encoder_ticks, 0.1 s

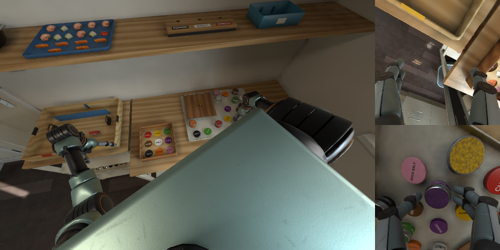R joints -15 52 65 53 -58 -112, 288 -647 894, 0 -13 -99, -7 99 -13, 61, tips 0 -40 145, 12 39 146, -12 39 146. L joints 24 0 77 0 -101 90, 545 237 1009, 0 0 -100, 0 -100 0, 126, tips 0 75 145, 12 -74 147, -12 -74 147. Torso joints 944. Base. Camera 106 -40 1687, 39 -28 -88, -58 -82 0
1875,2639,2788,2648,1390,769,61,0,-40,145,12,39,146,-12,39,146,2320,2048,2926,2047,897,3072,126,0,75,145,12,-74,147,-12,-74,147,944,0,0,2048

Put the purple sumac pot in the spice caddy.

1868,2643,2795,2652,1391,773,62,0,-40,145,12,39,146,-12,39,146,2320,2048,2927,2047,897,3072,126,0,75,145,12,-74,147,-12,-74,147,944,0,0,2048
